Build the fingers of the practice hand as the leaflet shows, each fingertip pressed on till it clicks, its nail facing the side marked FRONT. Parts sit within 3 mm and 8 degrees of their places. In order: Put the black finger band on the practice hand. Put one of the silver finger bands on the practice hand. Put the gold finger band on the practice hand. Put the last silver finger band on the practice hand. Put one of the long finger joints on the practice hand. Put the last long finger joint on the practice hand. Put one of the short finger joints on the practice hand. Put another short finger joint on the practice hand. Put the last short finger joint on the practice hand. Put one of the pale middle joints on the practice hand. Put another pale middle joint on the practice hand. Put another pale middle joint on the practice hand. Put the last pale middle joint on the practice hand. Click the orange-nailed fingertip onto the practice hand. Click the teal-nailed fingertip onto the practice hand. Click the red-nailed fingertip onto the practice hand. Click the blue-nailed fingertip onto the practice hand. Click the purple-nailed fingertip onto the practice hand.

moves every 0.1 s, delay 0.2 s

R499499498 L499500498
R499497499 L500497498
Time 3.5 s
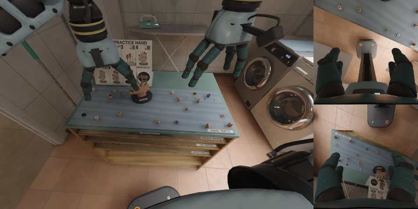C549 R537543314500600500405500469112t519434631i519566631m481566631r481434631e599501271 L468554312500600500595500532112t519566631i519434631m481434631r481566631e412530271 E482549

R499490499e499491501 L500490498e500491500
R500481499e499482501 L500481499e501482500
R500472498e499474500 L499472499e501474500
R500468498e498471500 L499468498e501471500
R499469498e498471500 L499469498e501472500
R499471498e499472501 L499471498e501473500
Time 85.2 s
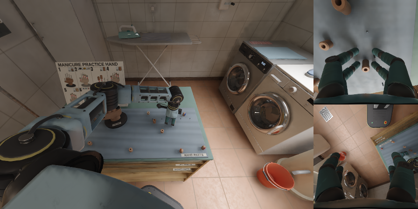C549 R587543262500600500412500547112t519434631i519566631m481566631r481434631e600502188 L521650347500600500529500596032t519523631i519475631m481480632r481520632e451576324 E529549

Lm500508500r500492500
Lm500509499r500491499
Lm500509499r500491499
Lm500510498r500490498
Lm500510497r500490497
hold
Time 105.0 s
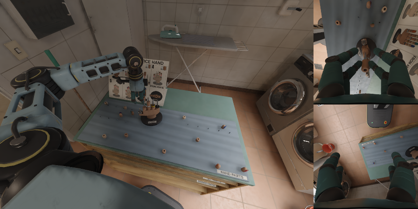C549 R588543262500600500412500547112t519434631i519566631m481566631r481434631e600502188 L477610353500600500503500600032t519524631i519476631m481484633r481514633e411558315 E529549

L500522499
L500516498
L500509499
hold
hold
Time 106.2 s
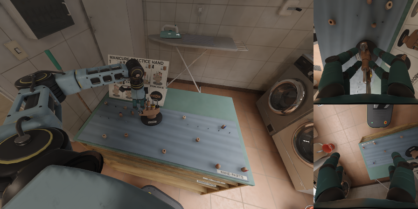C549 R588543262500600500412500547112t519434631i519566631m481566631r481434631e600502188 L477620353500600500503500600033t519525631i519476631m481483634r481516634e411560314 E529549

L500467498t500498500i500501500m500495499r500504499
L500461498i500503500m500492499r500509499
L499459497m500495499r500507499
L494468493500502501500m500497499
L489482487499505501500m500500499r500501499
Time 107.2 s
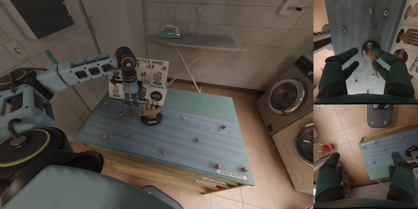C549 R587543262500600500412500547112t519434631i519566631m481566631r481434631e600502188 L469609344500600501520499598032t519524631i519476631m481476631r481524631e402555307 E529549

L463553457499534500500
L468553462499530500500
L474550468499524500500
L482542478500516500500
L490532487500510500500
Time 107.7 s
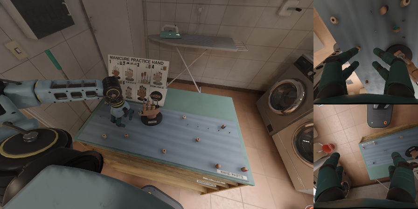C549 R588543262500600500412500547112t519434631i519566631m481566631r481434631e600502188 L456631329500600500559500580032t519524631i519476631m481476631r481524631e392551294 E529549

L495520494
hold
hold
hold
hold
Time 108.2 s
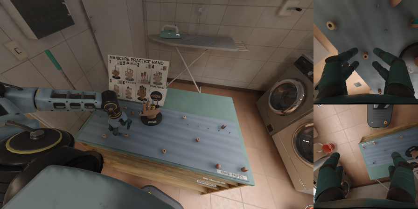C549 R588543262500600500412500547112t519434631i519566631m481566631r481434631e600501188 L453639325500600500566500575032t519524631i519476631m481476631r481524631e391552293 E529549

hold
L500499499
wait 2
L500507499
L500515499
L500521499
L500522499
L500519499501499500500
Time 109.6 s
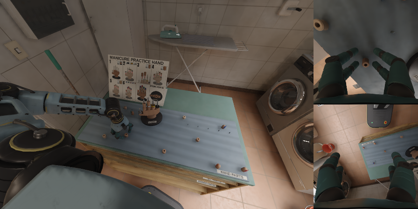C549 R588543262500600500412500547112t519434631i519566631m481566631r481434631e600501188 L453650325500600500565500576032t519524631i519476631m481476631r481524631e394555297 E529549

hold
hold
Lm500508500r500493500
Lm500505502r500495502
Lm500506502r500495502
Lm500507501r500494501
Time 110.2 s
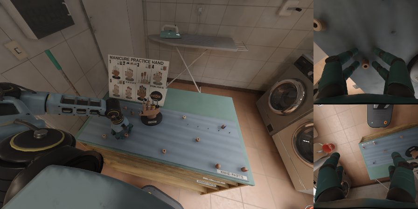C549 R588543262500600500412500547112t519434631i519566631m481566631r481434631e600501188 L453650325500600501565500576032t519524631i519476631m481480632r481520632e394556297 E529549

Lm500509499r500491499
Lm500510498r500490498
Lm500511497r500490498
Lm500512497r500490498
Lm500511496r500490497
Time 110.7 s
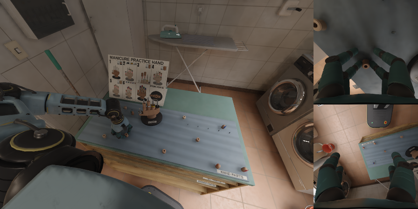C549 R588543262500600500412500547112t519434631i519566631m481566631r481434631e600501188 L453650325500600501565500576032t519524631i519476631m481485633r481516633e394556297 E529549

hold
hold
L500493499
L500484500
L503471504500496500500
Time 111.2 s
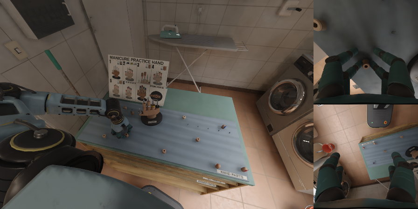C549 R588543262500600500412500547112t519434631i519566631m481566631r481434631e600501188 L453650325500600500565500576032t519524631i519476631m481486633r481516633e394555297 E529549

L507460510500490500500
L515451522500479500500
L522446533499470500500
L529444541499463500500
L532446545499460500500
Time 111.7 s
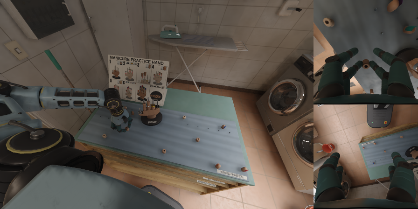C549 R588543262500600500412500547112t519434631i519566631m481566631r481434631e600501188 L457634332500600501550499587032t519524631i519476631m481486633r481516633e394553297 E529549

L532454543500465500500e527507533
L529464539500472500500
L522480529501481500500
L515494519501489500500
L507501510501494500500
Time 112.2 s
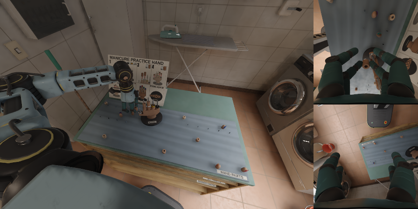C549 R588543262500600500412500547112t519434631i519566631m481566631r481434631e600502188 L468617348500600500507500600032t519524631i519476631m481486633r481516633e403557308 E529549

hold
L501500501
hold
hold
hold
hold
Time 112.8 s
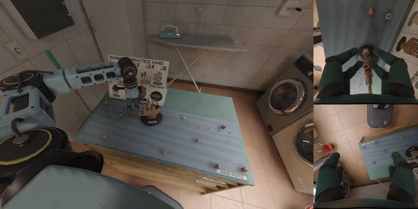C549 R588543262500600500412500547112t519434631i519566631m481566631r481434631e600502188 L470618351500600500502500600032t519524631i519476631m481486633r481516633e406558311 E529549

L500502499
L500505499501500500500
L500508499
L499509498502500500500
L499509498
L499509499
L500510499
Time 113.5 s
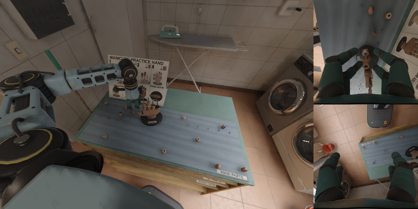C549 R588543262500600500412500547112t519434631i519566631m481566631r481434631e600502188 L470620351500600502502498600032t519524631i519476631m481486633r481516633e405558310 E529549

L500512499
L500516499
L500519499
L500517499
L500514499
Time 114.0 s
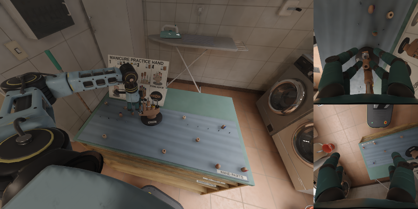C549 R588543262500600500412500547112t519434631i519566631m481566631r481434631e600502188 L470626351500600502502498600032t519524631i519476631m481486633r481516633e406560311 E529549

hold
hold
hold
hold
Lm500508498r500492498
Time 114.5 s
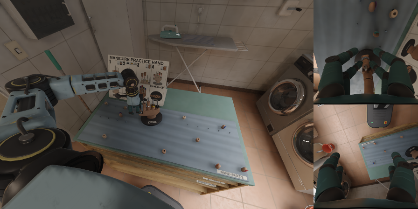C549 R588543262500600500412500547112t519434631i519566631m481566631r481434631e600502188 L470630351500600502502498600032t519524631i519476631m481486633r481516633e406561311 E529549

Lm500503499r500497499
L500494499t500501500i500499500m500499500r500501500
L500487499t500504500i500496500m500497500r500503500
L500475498t500503500i500497500m500496499r500504499
L500465498t500499500i500501500
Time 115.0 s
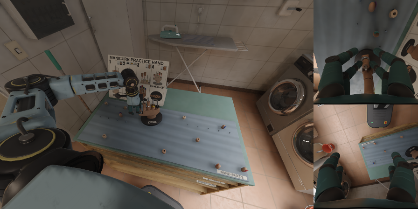C549 R588543262500600500412500547112t519434631i519566631m481566631r481434631e600502188 L470629351500600502502498600034t519526631i519475631m481484633r481518634e406560311 E529549

L500452498500500501500m500491499r500508499
L500444499t500497500r500507499
L501444498m500495499r500504499
L502451495
L508467486499501500500r500499499
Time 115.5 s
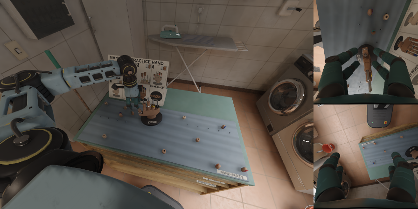C549 R588543262500600500412500547112t519434631i519566631m481566631r481434631e600502188 L470610351499600503502497600032t519524631i519476631m481475632r481525632e405556310 E529549

L516485475499502500500
L525505462499503500500m500501500
L532520452499504500500
L536530445499505500500
L538536442499506500500e520513514
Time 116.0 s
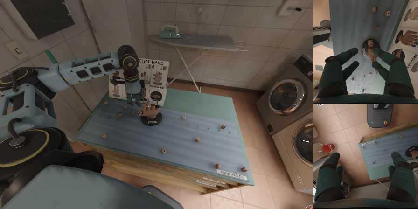C549 R588543262500600500412500547112t519434631i519566631m481566631r481434631e600502188 L477605341499600502505498600032t519524631i519476631m481476631r481524631e407556312 E529549

L539538441499507499500
L539539440498507499500
L539539440498507499500
L538540441498506499500
L534542447499505499500
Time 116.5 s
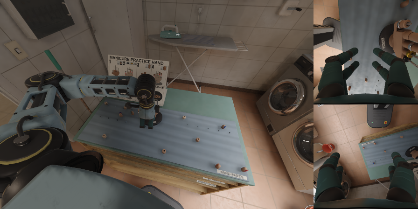C549 R588543262500600500412500547112t519434631i519566631m481566631r481434631e600501188 L494621318499600501514499599032t519524631i519476631m481476631r481524631e418564319 E529549

L528542455499504499500
L519538469
L511531482
L504520492500501499500
hold
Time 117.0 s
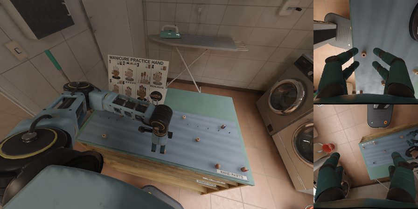C549 R587543262500600500412500547112t519434631i519566631m481566631r481434631e600502188 L504637302499600500519500598032t519524631i519476631m481476631r481524631e431575321 E529549

hold
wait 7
L499500500
hold
hold
L499507499
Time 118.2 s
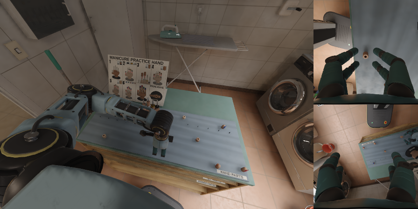C549 R587543262500600500412500547112t519434631i519566631m481566631r481434631e600502188 L505639301500600500520500598032t519524631i519476631m481476631r481524631e432576321 E529549

L498515499
L498521499
L498522500
L499520499
L499516500
L499511499
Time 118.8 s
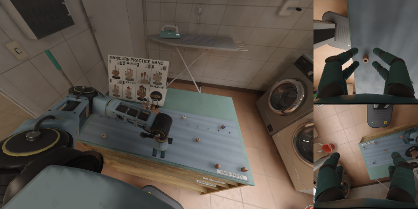C549 R587543262500600500412500547112t519434631i519566631m481566631r481434631e600502188 L504646301500600500520500598032t519524631i519476631m481476631r481524631e432579320 E529549

L499508499
hold
L500502499
hold
hold
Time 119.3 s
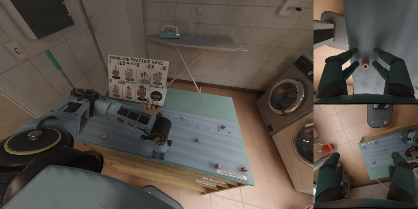C549 R587543262500600500412500547112t519434631i519566631m481566631r481434631e600502188 L504650301500600500520500598032t519524631i519476631m481476631r481524631e432580319 E529549

Lm500508500r500493500
L499500499m500506502r500495502
Lm500506501r500495501
Lm500507500r500493501
Lm500509499r500492499
Lm500509499r500491499
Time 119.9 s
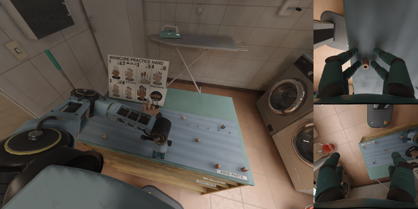C549 R587543262500600500412500547112t519434631i519566631m481566631r481434631e600502188 L504650301500600500520500598032t519524631i519476631m481482633r481519632e432580319 E529549

Lm500510498r500490498
Lm500510497
hold
hold
L500493500
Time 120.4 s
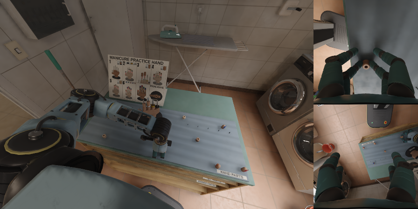C549 R587543262500600500412500547112t519434631i519566631m481566631r481434631e600502188 L504650301500600500520500598032t519524631i519476631m481486633r481516633e432580319 E529549

L499486500
L498473504500499500500e497486505
L496463509500498500500
L493452521500496500500
L490446532500493500500
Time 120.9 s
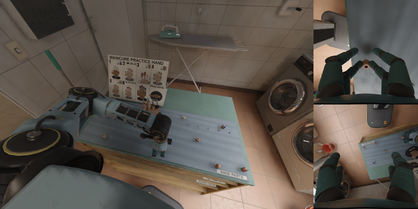C549 R587543262500600500412500547112t519434631i519566631m481566631r481434631e600502188 L504643303500600500519500598032t519524631i519476631m481486633r481516634e431577320 E529549

L488442542500491500500
L486442548500490500500
L485442551500489501500
L484443553500488501500
L484444554500487501500
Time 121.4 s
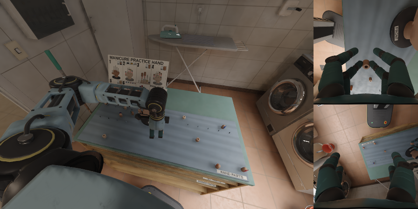C549 R588543262500600500412500547112t519434631i519566631m481566631r481434631e600502188 L500621319500600501507499600032t519524631i519476631m481486633r481516634e423565321 E529549

L484446554500488500500
L484451554500489500500
L485460553500490500500
L486476548500492500500
L488492542
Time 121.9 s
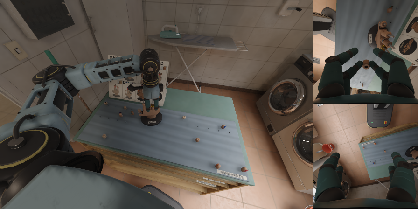C549 R587543262500600500412500547112t519434631i519566631m481566631r481434631e600502188 L493600341500600500491500600032t519524631i519476631m481486633r481516634e420558321 E529549

L491507530501496501500
L494514519
L497513509
hold
L499503500
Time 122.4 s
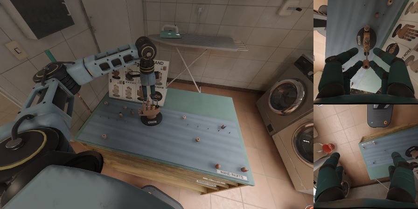C549 R587543262500600500412500547112t519434631i519566631m481566631r481434631e600502187 L490601353500600500485500599032t519524631i519476631m481486633r481516633e421558321 E529549

hold
hold
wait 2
L500503499
L499506498
L499509498500500499500
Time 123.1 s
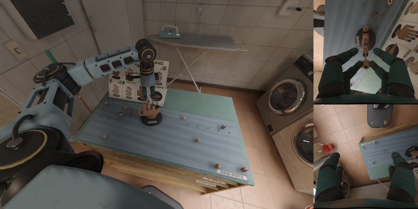C549 R587543262500600500412500547112t519434631i519566631m481566631r481434631e600502188 L489602353500600500485500599032t519524631i519476631m481486633r481516634e421558321 E529549

L499509498
L499510498
L499511499
L499515499e500500500
L499520499e501503500
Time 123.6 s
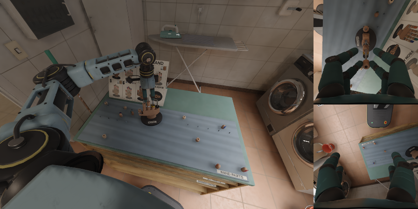C549 R587543262500600500412500547112t519434631i519566631m481566631r481434631e600502188 L489606353500600500485500599032t519524631i519476631m481486633r481516634e420559320 E529549

L500525499e499504499
L499528499e500507499
L499524499
L499519499
L500511499
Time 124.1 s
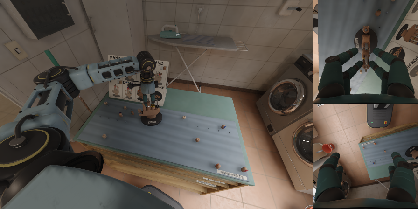C549 R587543262500600500412500547112t519434631i519566631m481566631r481434631e600502188 L489615353500600500485500599032t519524631i519476631m481486633r481516633e420561320 E529549

hold
hold
hold
hold
Lm500505499r500495499
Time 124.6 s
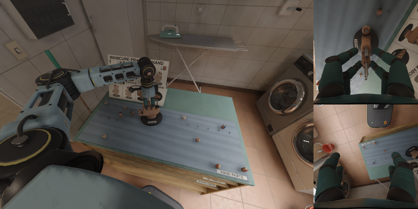C549 R587543262500600500412500547112t519434631i519566631m481566631r481434631e600502188 L489619353500600500485500599032t519524631i519476631m481486633r481516634e420562320 E529549

L499498499m500499500r500499500
L499494499t500502500i500498500m500498500r500502500
L500487499t500505500i500495500m500496499r500504499
L500476499t500503500i500497500m500496499r500504499
L500466499t500499500i500501500m500495499r500505499
L501459498t500497500i500503500m500491499r500508499
L504456496t500497500m500494499r500505499
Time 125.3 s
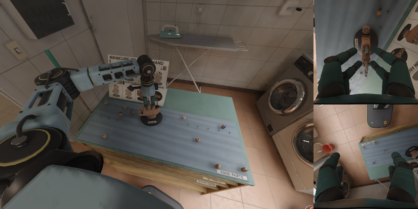C549 R587543262500600500412500547112t519434631i519566631m481566631r481434631e600502188 L489614353501600500485500599039t519527631i519473631m481482633r481520633e420560320 E529549

L514463490r500503499
L525475483m500499499r500500499
L539493475m500500499
L549509469
L556522465
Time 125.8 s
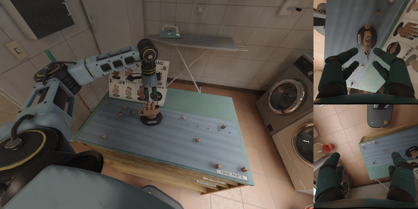C549 R587543262500600500412500547112t519434631i519566631m481566631r481434631e600502188 L494600350500600501485500599032t519524631i519475631m481475631r481525632e425557323 E529549

L559530463
L559534462
L559537461
L559538462
L559538462500500499500
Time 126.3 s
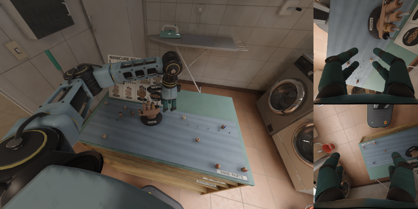C549 R587543262500600500412500547112t519434631i519566631m481566631r481434631e600502188 L517610337499600500485500599032t519524631i519476631m481476631r481524631e444563327 E529549

L559539462
L558540463
L552542466
L543542472
L528538481
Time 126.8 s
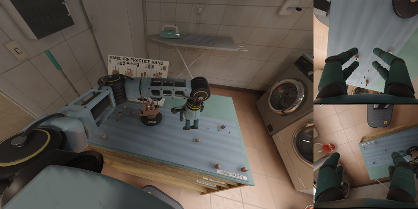C549 R587543262500600500412500547112t519434631i519566631m481566631r481434631e600502188 L542626322499600500485500599032t519524631i519476631m481476631r481524631e468571323 E529549

L516531489
L506520495
hold
hold
hold
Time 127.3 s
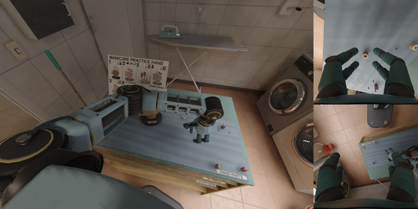C549 R587543262500600500412500547112t519434631i519566631m481566631r481434631e599502188 L552639316499600500485500599032t519524631i519476631m481476631r481524631e476576319 E529549

hold
hold
hold
L498507500
L498515500
L498521500
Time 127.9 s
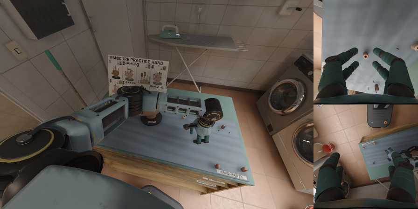C549 R587543262500600500412500547112t519434631i519566631m481566631r481434631e600502188 L552640316500600500485500599032t519524631i519476631m481476631r481524631e475576319 E529549

L498523500
L498520500
L499516500
L499511500
L499508499
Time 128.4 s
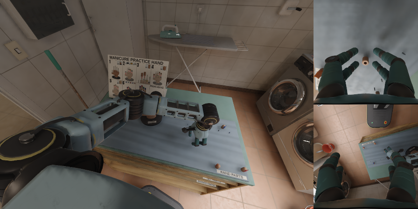C549 R587543262500600500412500547112t519434631i519566631m481566631r481434631e600502188 L552648316500600500485500599032t519524631i519476631m481476631r481524631e476580317 E529549

hold
hold
hold
L498500500
hold
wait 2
